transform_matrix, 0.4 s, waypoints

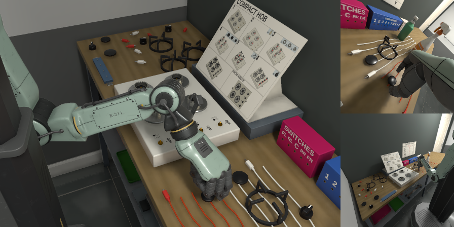R -97 -498 860, -1 -1 -100, -80 -60 1, 35, tips 19 19 149, 20 93 150, 8 53 90, -13 48 80. Base. Camera -621 -313 1559, 76 -12 -64, -15 -99 1
matrix: 0.599 -0.801 -0.009 -0.097 -0.801 -0.599 -0.009 -0.498 0.002 0.013 -1.000 0.860; gripper: 0.035; thumb: 0.019 0.019 0.149; index: 0.020 0.093 0.150; middle: 0.008 0.053 0.090; ring: -0.013 0.048 0.080
base: 0.000 0.000 0.000

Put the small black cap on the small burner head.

matrix: 0.598 -0.801 -0.016 -0.101 -0.802 -0.598 -0.011 -0.499 -0.001 0.020 -1.000 0.858; thumb: 0.019 0.020 0.149
